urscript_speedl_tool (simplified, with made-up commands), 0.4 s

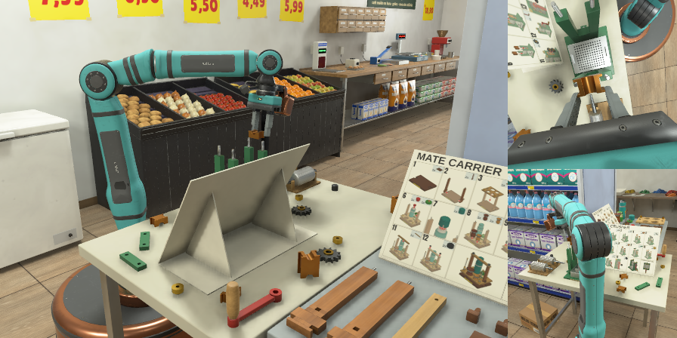R 23 340 1429, -12 98 -13, -73 0 69, 45. Base. Camera 1401, 0 31 95, 100 0 0

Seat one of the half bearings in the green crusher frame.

speedl(in_tool([-0.005, 0.002, 0.027, 0.00, 0.00, 0.00]), a=5)
rq_move(173)
set_base([0.000, 0.000, 0.000])
